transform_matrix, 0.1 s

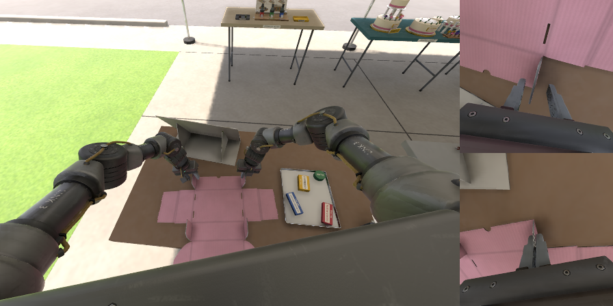R 523 -156 833, 3 19 -98, -15 -97 -19, 2. L 561 105 831, -3 -19 -98, 14 97 -19, 40. Base. Head -10 54. Camera 122 -13 1616, 58 -10 -81, -17 -98 0
right matrix: 0.989 -0.147 0.026 0.523 -0.149 -0.970 0.192 -0.156 -0.003 -0.194 -0.981 0.833; gripper: 0.002
left matrix: -0.990 0.141 -0.031 0.561 0.144 0.971 -0.189 0.105 0.003 -0.191 -0.982 0.831; gripper: 0.040
base: 0.000 0.000 0.000
head: -0.175 0.944

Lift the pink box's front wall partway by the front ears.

right matrix: 0.987 -0.136 0.086 0.520 -0.149 -0.972 0.180 -0.156 0.059 -0.191 -0.980 0.833; gripper: 0.000
left matrix: -0.987 0.152 -0.045 0.558 0.158 0.971 -0.182 0.105 0.016 -0.187 -0.982 0.832
head: -0.173 0.943
